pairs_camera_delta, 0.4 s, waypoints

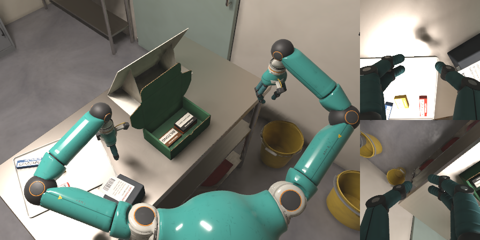R 343 -88 1208, 3 60 80, -99 14 -6, 28, tips 0 -23 146, 12 22 147, -12 22 147. L -262 118 1229, 1 60 80, 41 72 -55, 54, tips 0 36 145, 12 -35 146, -12 -35 146. Base. Camera 1158, 0 -61 -79

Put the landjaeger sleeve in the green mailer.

R: position x=+0 y=+0 z=+0 rotation rx=+0.0 ry=+0.0 rz=+0.0 grip=+1 thumb thumb_x=+0 thumb_y=+0 thumb_z=+0 index index_x=+0 index_y=+0 index_z=+0 middle middle_x=+0 middle_y=+0 middle_z=+0 | L: position x=-143 y=+8 z=+10 rotation rx=+0.1 ry=+3.7 rz=+5.8 grip=+1 thumb thumb_x=+0 thumb_y=+0 thumb_z=+0 index index_x=+0 index_y=+0 index_z=+0 middle middle_x=+0 middle_y=+0 middle_z=+0 | base forward=+0 left=+0 turn_left=+0.0
